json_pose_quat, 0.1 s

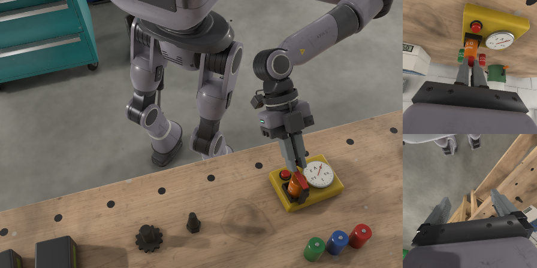R 302 53 365, 0 0 -100, 0 100 0, 94. L 389 547 118, 43 52 -74, -77 63 0, 12. Camera 832 607 814, -49 -32 -82, -50 87 -4
{"right": {"position": [0.302, 0.053, 0.365], "rotation": [0.000, 0.000, 1.000, 0.001], "gripper": 0.094}, "left": {"position": [0.389, 0.547, 0.118], "rotation": [0.327, -0.399, 0.842, 0.156], "gripper": 0.012}}

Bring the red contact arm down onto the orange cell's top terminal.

{"right": {"position": [0.302, 0.054, 0.365]}, "left": {"position": [0.390, 0.548, 0.118], "gripper": 0.028}}
